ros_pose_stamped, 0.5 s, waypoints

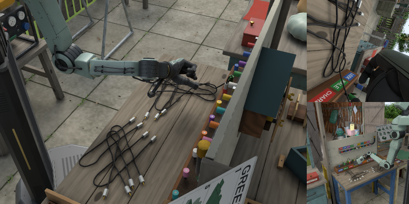R 639 -234 139, 84 -34 -42, 29 94 -18, 21, tips 22 29 129, 23 84 130, 8 53 89, -13 48 80. Base. Camera 163 -1175 980, 21 70 -68, 96 -29 0
pose: {position: {x: 0.6395, y: -0.2336, z: 0.1388}, orientation: {x: 0.078, y: 0.840, z: -0.156, w: 0.514}}
gripper: {position: 0.0206}
thumb: {thumb_x: 0.0223, thumb_y: 0.0287, thumb_z: 0.1289}
index: {index_x: 0.0225, index_y: 0.0843, index_z: 0.1305}
middle: {middle_x: 0.0081, middle_y: 0.0526, middle_z: 0.0894}
ring: {ring_x: -0.0135, ring_y: 0.0485, ring_z: 0.0795}
base: {forward: 0.0000, left: 0.0000, turn_left: 0.000}

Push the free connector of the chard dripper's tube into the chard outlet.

pose: {position: {x: 0.6205, y: -0.2269, z: 0.0975}, orientation: {x: -0.024, y: 0.954, z: -0.002, w: 0.300}}
gripper: {position: 0.0211}
thumb: {thumb_x: 0.0223, thumb_y: 0.0285, thumb_z: 0.1292}
index: {index_x: 0.0227, index_y: 0.0845, index_z: 0.1307}
middle: {middle_x: 0.0081, middle_y: 0.0530, middle_z: 0.0901}
ring: {ring_x: -0.0135, ring_y: 0.0479, ring_z: 0.0800}
